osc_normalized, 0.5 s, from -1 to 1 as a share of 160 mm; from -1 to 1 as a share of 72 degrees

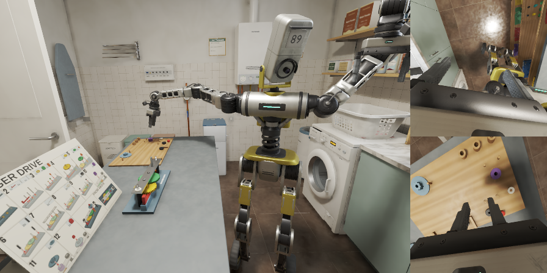R -9 -802 156, 5 -24 -97, -99 -17 0, 38. L 229 332 465, 0 0 -100, 0 -100 0, 110. Base. Camera 1071 85 507, -87 -39 -32, -40 92 -3

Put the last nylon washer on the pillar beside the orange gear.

[-0.581, -0.102, -0.365, -0.029, 0.000, -0.222, 0.31, 0.000, 0.000, 0.000, 0.000, 0.000, 0.000, -1.00, 0.000, 0.000, 0.000]
